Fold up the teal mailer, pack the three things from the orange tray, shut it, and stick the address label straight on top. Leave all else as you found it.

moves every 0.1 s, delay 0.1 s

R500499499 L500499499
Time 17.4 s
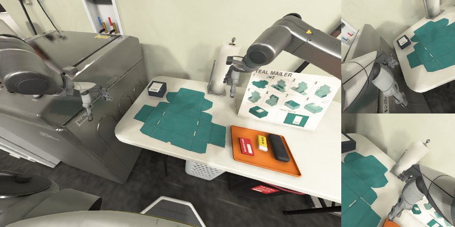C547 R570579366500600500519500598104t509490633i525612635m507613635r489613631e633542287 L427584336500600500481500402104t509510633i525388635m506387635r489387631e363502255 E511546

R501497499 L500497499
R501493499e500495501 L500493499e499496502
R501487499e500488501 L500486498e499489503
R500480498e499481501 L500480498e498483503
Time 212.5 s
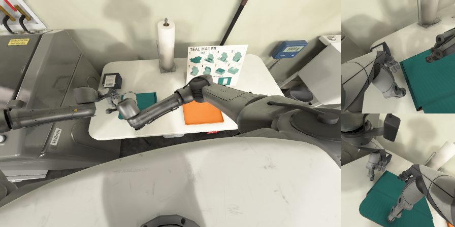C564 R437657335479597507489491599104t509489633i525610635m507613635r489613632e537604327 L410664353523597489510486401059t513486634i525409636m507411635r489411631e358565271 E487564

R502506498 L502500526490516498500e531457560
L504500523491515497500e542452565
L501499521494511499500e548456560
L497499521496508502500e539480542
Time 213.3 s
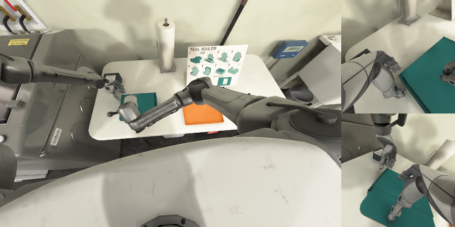C564 R437659334479597507490490599104t509488632i525610635m507613635r489613632e536605326 L413669365521592467482471406059t512487634i525411636m507411635r489411631e380550301 E487564

L508509495e507508505
R502500499 L506507495e504507502
Rt500500499 L504504496500500501500e503506502
Lt500499500
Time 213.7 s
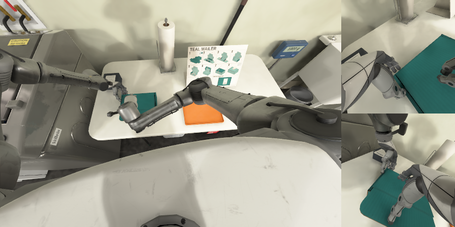C564 R437659334479597507490490599104t508486631i525610635m507613635r489613632e536605326 L415671365521592467482470406060t512488634i525411636m507411635r489411631e382551302 E487564

Rt500499500
L502503497
Lt500498501
R499501499501500501500
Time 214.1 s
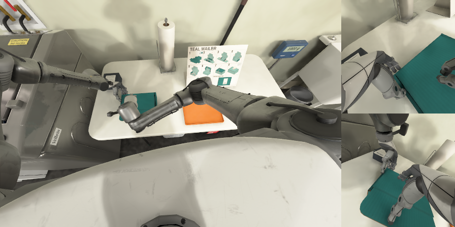C564 R437658334479597507490490599104t508485631i525610635m507613635r489613632e536605326 L415671365520592466482470407060t512488634i525411636m507411635r489411631e382551302 E487564

R495506496504500501500
R490511493506501501500
R485516491508502501500t500501500 Lt500497500
R486518491511502501500
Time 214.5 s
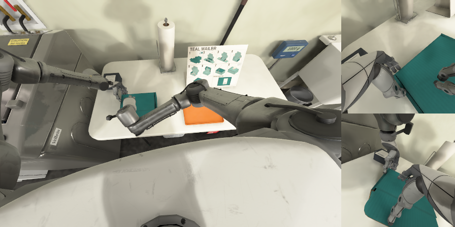C564 R432663333478596515491483598104t508484630i525610635m507613635r489613632e531608322 L415671365520592466481469407060t512487634i525411636m507411635r489411631e382551302 E487564

R493518491515503502500e482511482
R500517491517504503500e486511482
R503516490516503503500e489514479
R502515488512502502500e494519476
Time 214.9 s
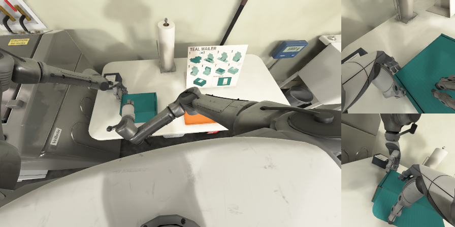C564 R431669330476590536496462593104t508487631i525610635m507613635r489613632e525613315 L415671365520592466481469407059t512487634i525411636m507411635r489411631e382551303 E487564

R502510485e500518479
R503505486501500500500
Rt500502501
Rt500502501
